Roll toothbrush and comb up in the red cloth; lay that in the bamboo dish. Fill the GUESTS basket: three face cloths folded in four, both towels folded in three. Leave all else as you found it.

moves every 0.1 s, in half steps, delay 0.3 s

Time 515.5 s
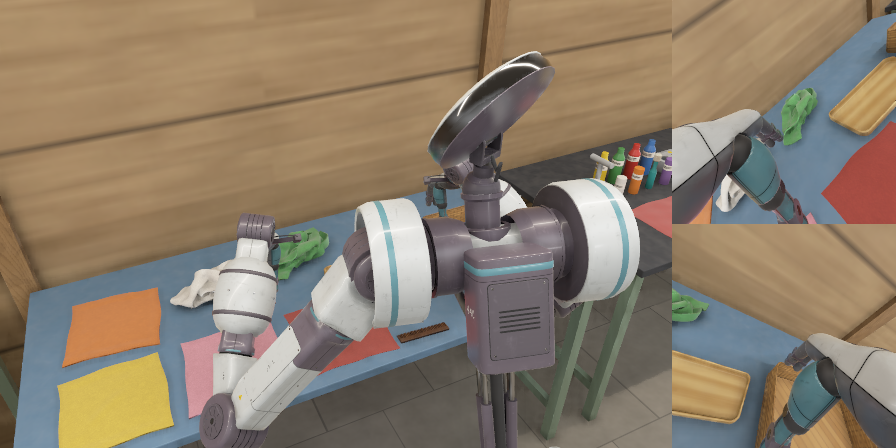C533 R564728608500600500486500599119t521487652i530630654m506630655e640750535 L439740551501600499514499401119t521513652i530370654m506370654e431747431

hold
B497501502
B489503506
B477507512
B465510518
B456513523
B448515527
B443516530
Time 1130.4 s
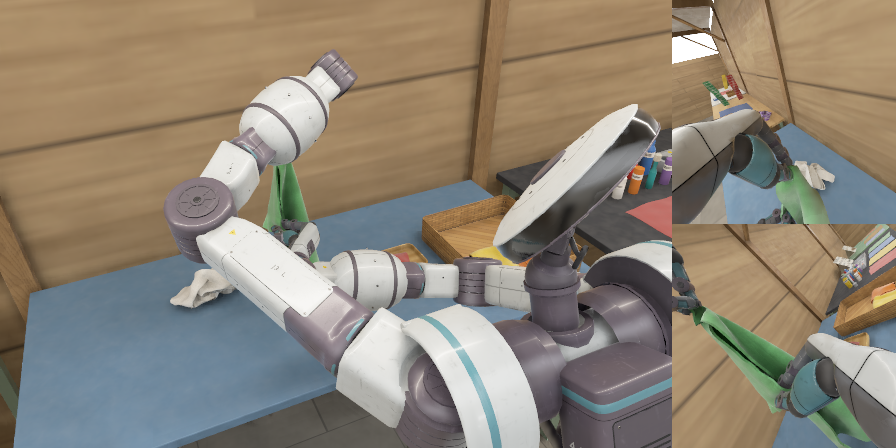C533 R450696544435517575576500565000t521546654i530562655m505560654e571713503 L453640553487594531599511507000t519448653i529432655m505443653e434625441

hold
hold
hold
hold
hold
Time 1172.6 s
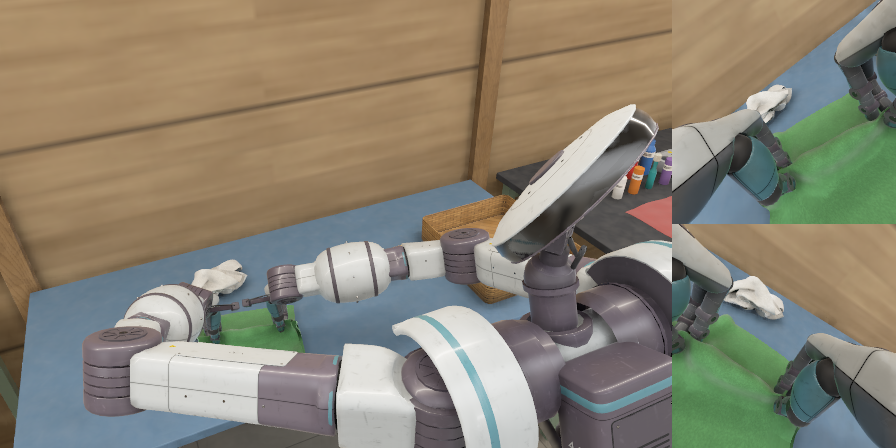C533 R443764530500600501477499597003t521538653i531560654m506562654e565696508 L398766520500600501522501402002t522465653i530441654m505443652e407659391

R501452502 L500450500499498498500
R501452502 L498450496
R501452502499498498500e502472510 L498452496498498501500
R501452502e502470510 L501452497
R501452502500496500500e504472509 L501452497500498500500
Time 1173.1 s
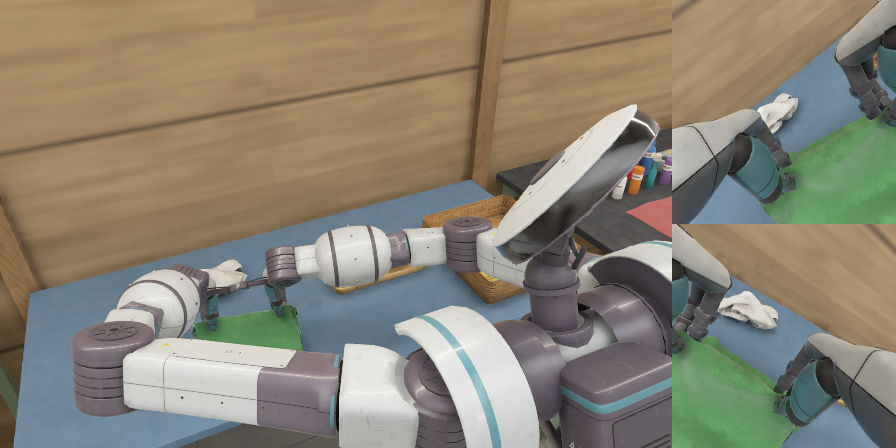C533 R443750530500600500477500597003t521538653i531560654m506562654e565690511 L398752520500600501523501403002t523464653i530441654m505443652e406654387

R501454502e504476509 L499452498500496500500
R502450504500498500500e503474507 L501452497
R503452503499496498500e506476508 L503452497500496500500
R504450505500494500500e508474509 L505450498500496500500
R510456507500494500500e512478512 L511456495497494499500
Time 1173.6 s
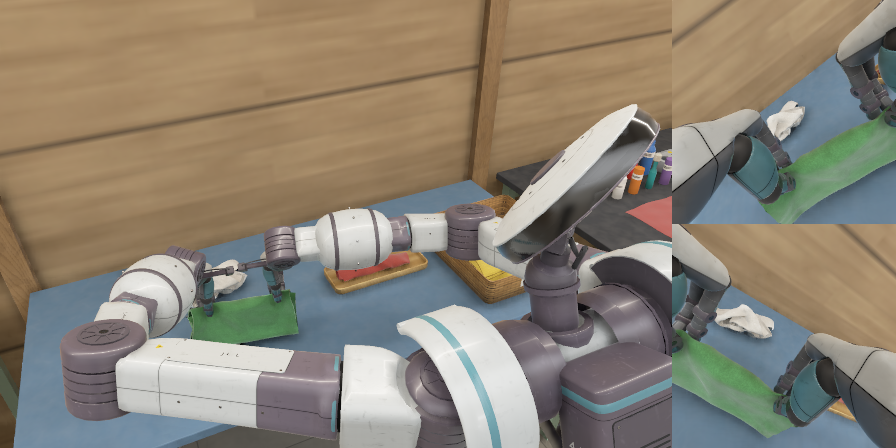C533 R443737530500600500475500597003t521538653i531560654m506562654e566682513 L398738519500600501525501403002t522464653i530441654m505443652e406650383

R513452510500494500500e517476514 L514452498500494500500
R516456511497492499500e520478515 L518456496500492500500
R516454511499490498500e522476515 L520454496498492501500
R516458512500490500500e524478514 L521458497498492501500
R516462512500492500500 L521462497500492500500
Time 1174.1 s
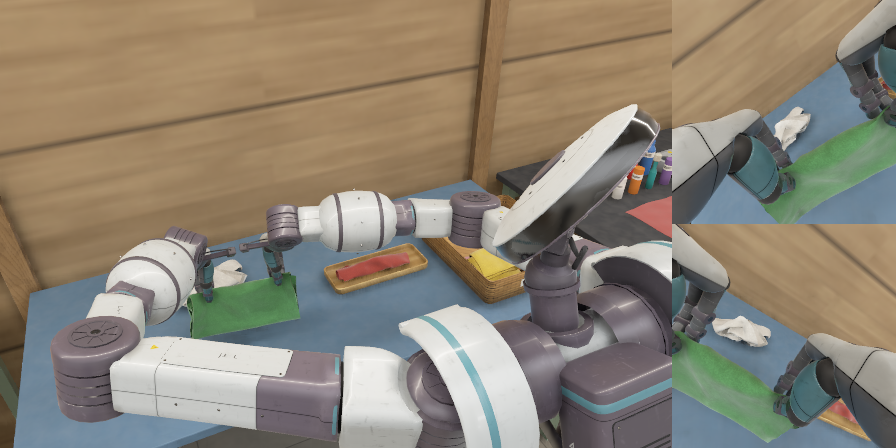C533 R445724532500600500471500596003t522538653i531560654m506561654e569676516 L401725518500600501530501405002t522464653i530441654m505443652e406646380

R516468511500492500500 L521468497499492498500
R512478508 L514476498499494498500
R507484506500496500500 L508486499500496500500
L504494498
hold
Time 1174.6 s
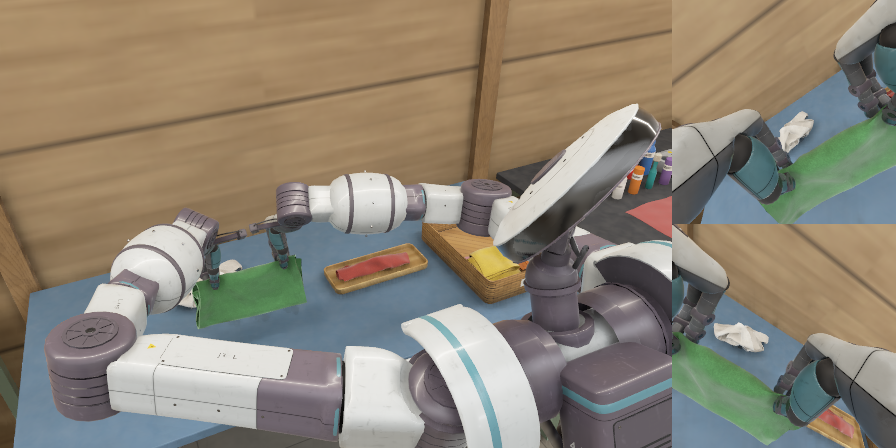C533 R449713535500600500463500593003t522538653i531561654m506561654e575670520 L407714517500600500537500407002t522464653i530441654m505443652e406642378

hold
hold
hold
hold
hold
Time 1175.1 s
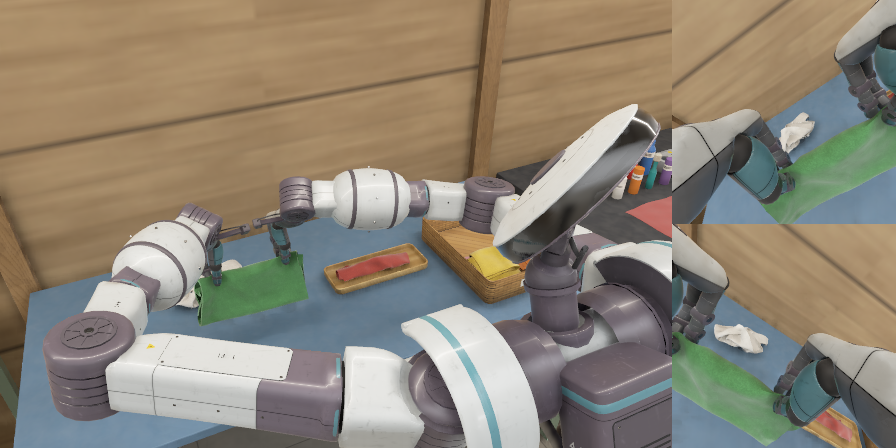C533 R450711535500600500461500592003t522538653i531561654m506561654e576670520 L408712517500600501539501408002t522464653i530441654m505443652e406642378

hold
hold
hold
hold
hold
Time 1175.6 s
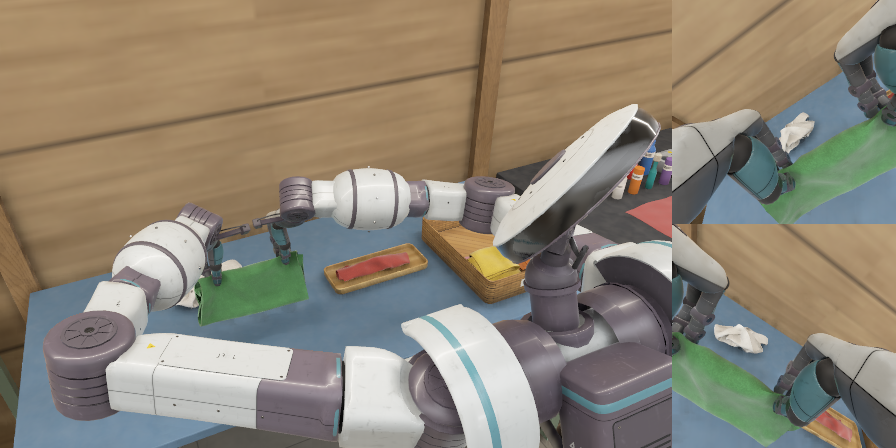C533 R450711535500600500461500592003t522538653i531561654m506561654e576670520 L408712517500600501539501408002t522464653i530441654m505443652e406642378

hold
hold
hold
R514496507497500499500 L512496508498500501500
R528492514 L526492515497500499500e503484523
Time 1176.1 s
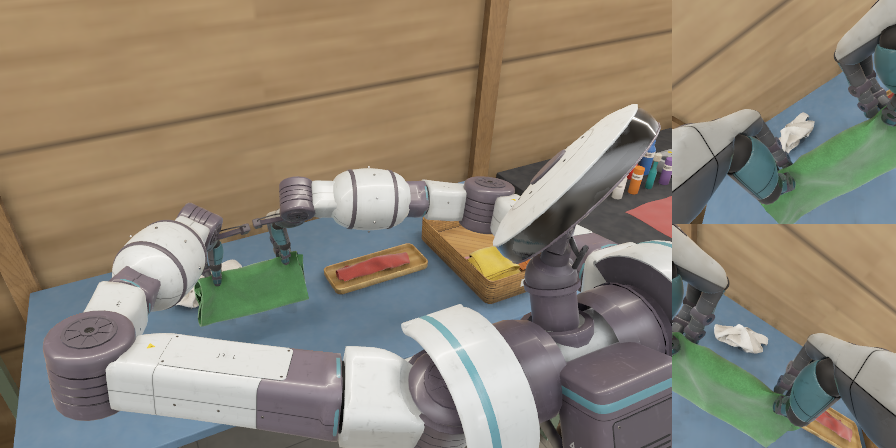C533 R450711535500600500461500592003t522538653i531561654m506561654e576670520 L408712517500600501539501408002t522464653i530441654m505443652e406642378

R541488524 L540488522497500499500
R549488527497500499500e545492517 L548484525497500499500
R554484529e549488518 L551484528496500500500
R554484529497498497500e551492517 L552484529496500500500
R554488529e550496515 L554488529
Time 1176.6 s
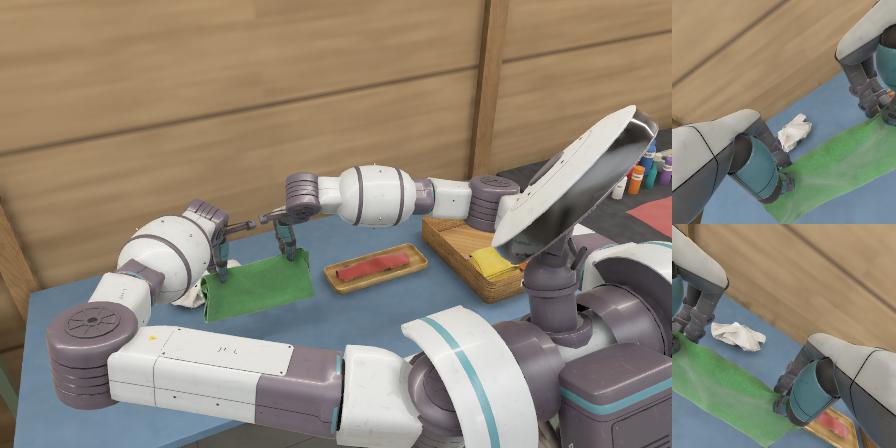C533 R455709538500600499461501592003t522538653i531561654m506561654e580670522 L413711519500600499539499408002t522464653i530441654m505443652e407640382

R555488530495500498500e552496514 L555486530497500497500
R555488530e551496512 L553486531495500498500
R555490530497500497500e551496511 L555490530
R555492530497500497500e551496511 L555492530497502499500
R556494532495500498500e552498510 L555494530497502497500
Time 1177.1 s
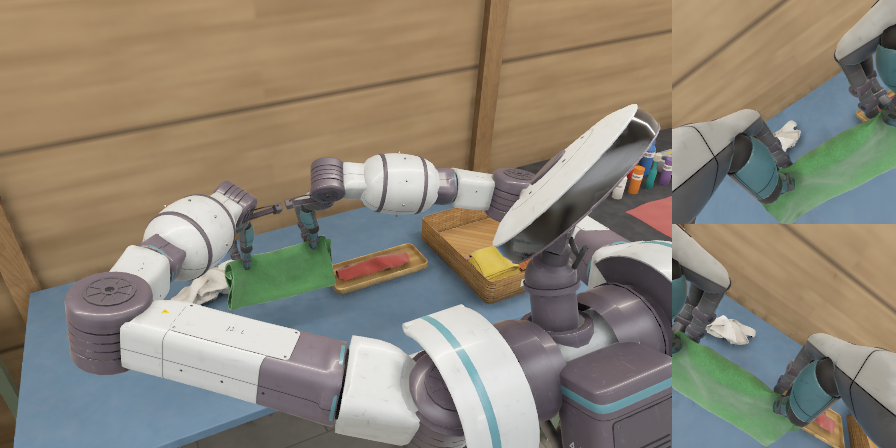C533 R470705545501600496461504592003t522538653i531560654m506561654e594668527 L427707527501600496539496408002t522464653i530441654m505443652e409635393

R555494530 L555496530495500498500
R556494532497500497500 L556494532
R556498532495500498500 L556498532495500498500
R556498532495500498500 L553498531e523488551
R556498532497500497500e549494502 L553498531497500497500e524484550
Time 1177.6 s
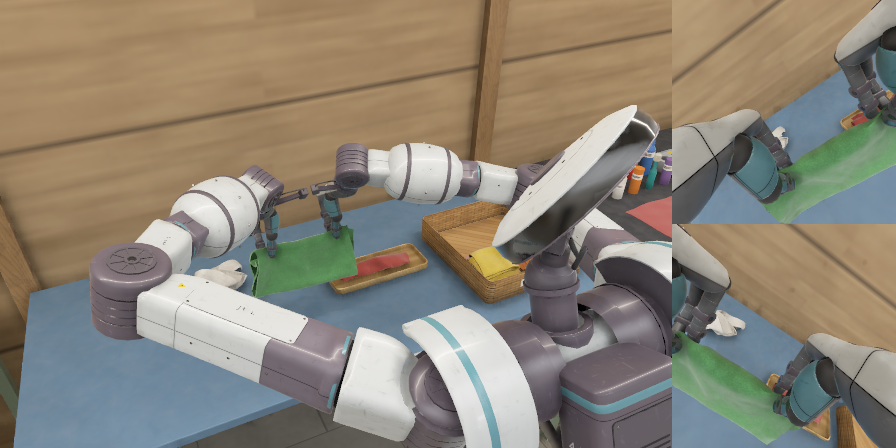C533 R485703554503600493461507592003t522538653i531560654m506561654e608667529 L443705536503600493539492408002t522464653i530441654m505443652e414631406

R555496530495500498500 L555498530495500498500
R556494532 L556496532
R556500532495500498500 L555500530496500500500
R554500533495500498500 L554500533495500498500e531490552
R554500533497500497500 L552498534497500497500
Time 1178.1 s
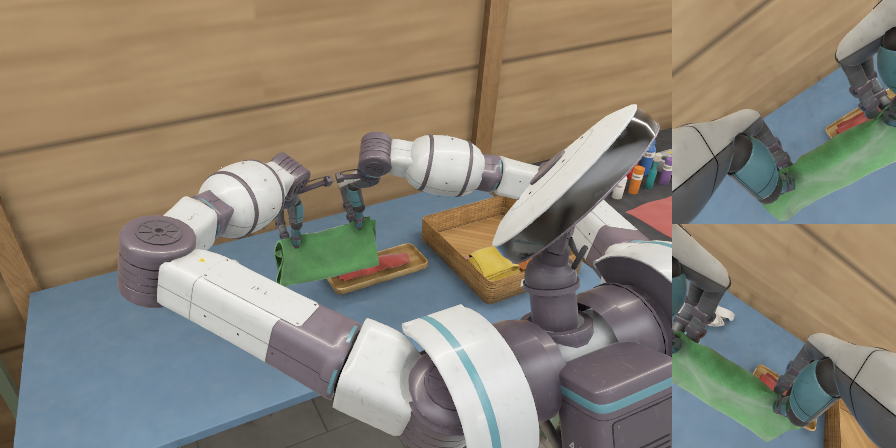C533 R500702562505599489461512591003t522538653i531560654m506561654e621667530 L458704544504599489539488409002t522464653i530441654m505443652e420628421

R550500530497500497500 L550498528497500497500
R544500526495500498500 L544500525
R534498522e526494499 L533500520497500499500
R524500514 L524500514e519492524
R512500508499500498500 L511500506e508494509
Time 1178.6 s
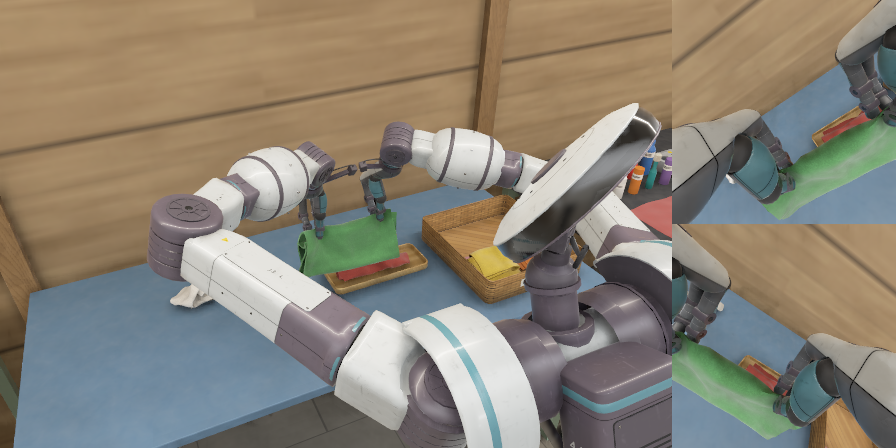C533 R515703571506599485462516591003t522538653i531560654m506561654e633668530 L473704553506599485539484409002t522464653i530441654m505444652e428627434

R503496503 Le503494501
hold
hold
hold
hold
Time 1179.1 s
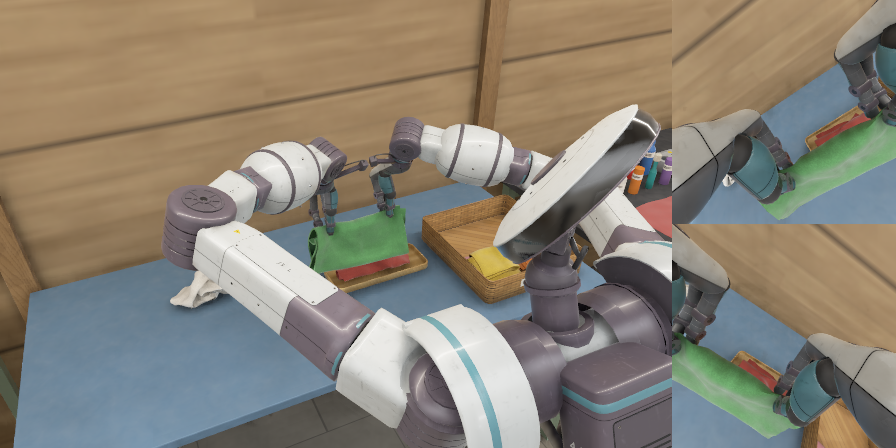C533 R521703574507598484462518591003t522538653i531560654m506561654e637667529 L479704556506598483539482409002t522464653i530441654m505444652e432627439

hold
hold
hold
hold
hold
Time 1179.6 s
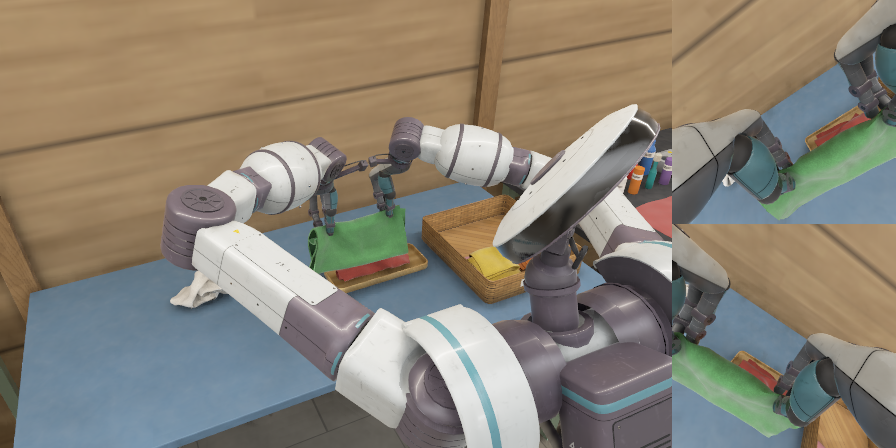C533 R521702574507598484462518591003t522538653i531560654m506561654e637667529 L479704556507598484539482409002t522464653i530441654m505444652e432626439

hold
B500498500
B500495500
B500493500
B500490500
B500487500
B500485500
B500483500
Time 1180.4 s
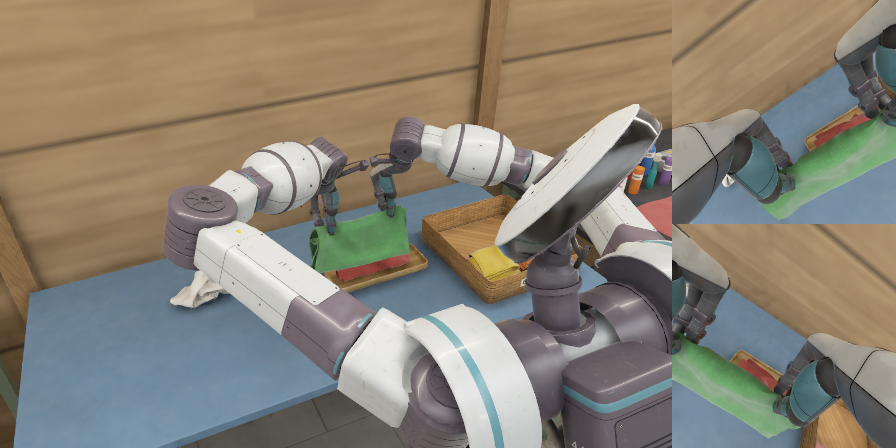C533 R522702575507598484462518591003t522538653i531560654m506561654e638667530 L480704557507598484539482409002t522464653i530441654m505444652e433626440

B500481500
B500478500
B500476500
B500474500
B500472500
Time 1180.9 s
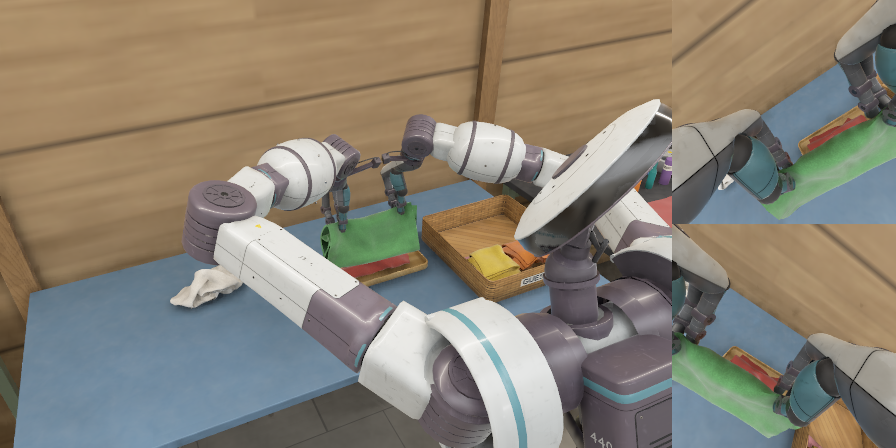C533 R530702578507598484462518591003t522538653i531560654m506561654e646667533 L488704560507598484539482409002t522464653i530441654m505444652e441626443

B500470500
B500468500
B500467500
B500466500
B500464500
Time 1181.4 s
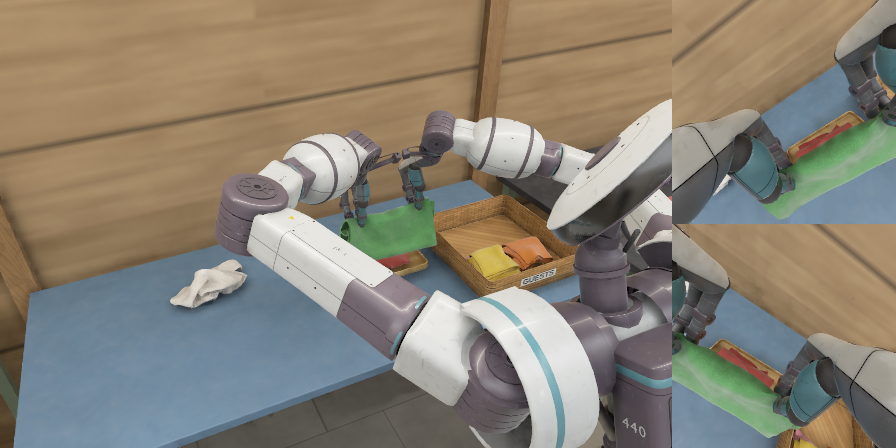C533 R544702584507598484462518591003t522538653i531560654m506561654e660667539 L502704566507598484539482409002t522464653i530441654m505444652e455626449

B500463500
B500462500
B500462500
B500461500
B500461500
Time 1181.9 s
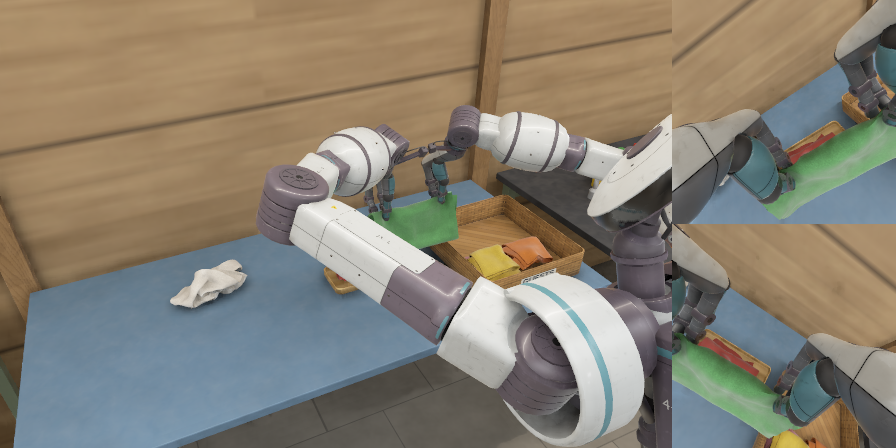C533 R561702591507598484462518591003t522538653i531560654m506561654e678667547 L519704573507598484539482409002t522464653i530441654m505444652e472626456

B500461500
B500460500
B500460500
B500461500
B500462500
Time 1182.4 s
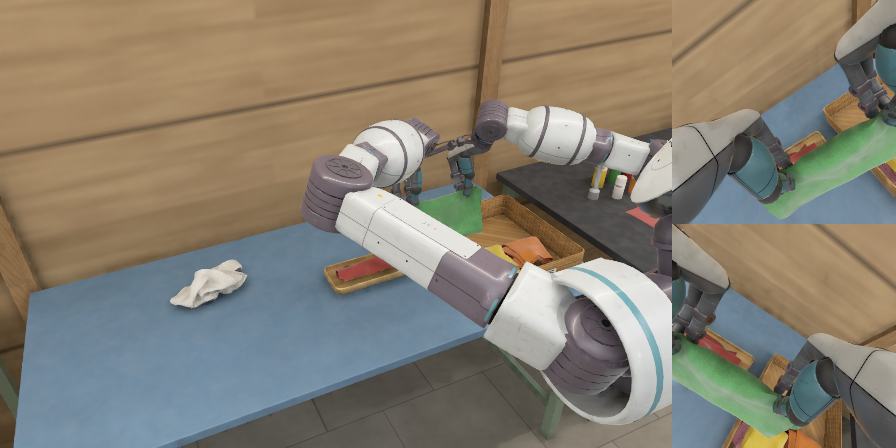C533 R581702600507598484462518591003t522538653i531560654m506561654e697667555 L539704582507598484539482409002t522464653i530441654m505444652e492626464

B500462500
B500463500
B500464500
B500465500
B500466500
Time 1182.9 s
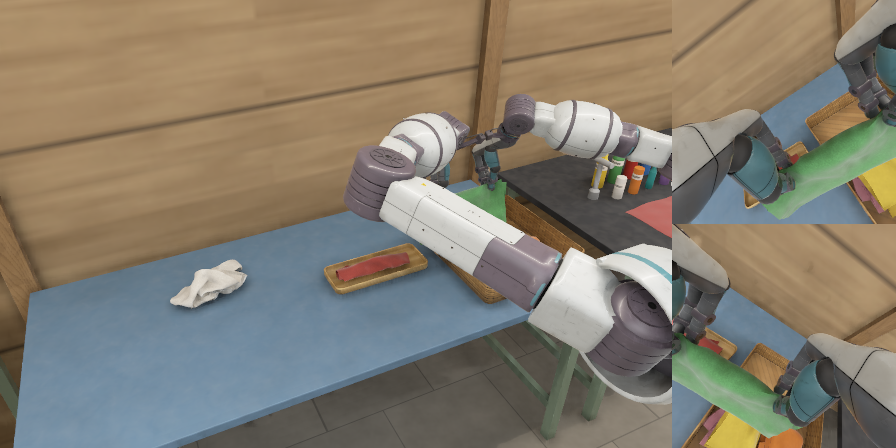C533 R601702608507598484462518591003t522538653i531560654m506561654e717667563 L559704590507598484539482409002t522464653i530441654m505444652e512626473

B500468500
B500470500
B500471500
B500473500
B500475500
